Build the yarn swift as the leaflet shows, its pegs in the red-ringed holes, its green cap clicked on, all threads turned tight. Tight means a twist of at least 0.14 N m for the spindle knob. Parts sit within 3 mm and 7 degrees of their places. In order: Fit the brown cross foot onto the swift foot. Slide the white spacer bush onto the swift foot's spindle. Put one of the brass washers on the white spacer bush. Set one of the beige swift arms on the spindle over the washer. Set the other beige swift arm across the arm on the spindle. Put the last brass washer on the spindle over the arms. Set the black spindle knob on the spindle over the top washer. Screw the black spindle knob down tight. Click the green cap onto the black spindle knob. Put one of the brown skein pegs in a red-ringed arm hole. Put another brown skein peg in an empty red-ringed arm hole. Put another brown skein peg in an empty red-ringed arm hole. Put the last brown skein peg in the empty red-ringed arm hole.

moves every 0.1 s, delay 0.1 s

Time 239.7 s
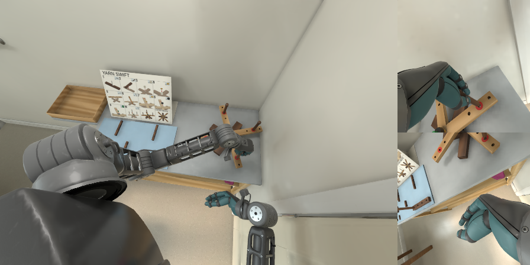C562 R513682260407534488523580555010t515534625i521559625m504559625r488560622e535650161 L556688316501600506400501494005t516464624i523447624m506441625r490457556e446653289 E561562

L499501500
L498496502497500500500t499487495i499503499
L498490505495500499500
L499484506495500499500t499489496i500502499
L500482504497500500500t499491497i500501500m500507497
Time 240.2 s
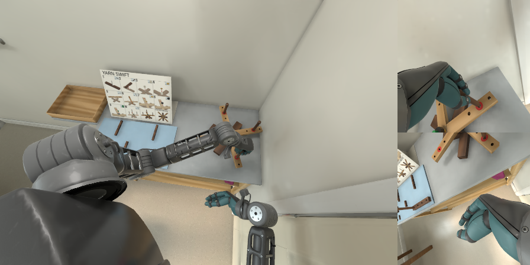C562 R513682260407534488523580555010t515534625i521559625m504559625r488560622e535650161 L555686317501600502400502494005t516464624i523447624m506441625r490457556e446652290 E561562

L500488502498500500500
hold
hold
hold
L499501498502500499500
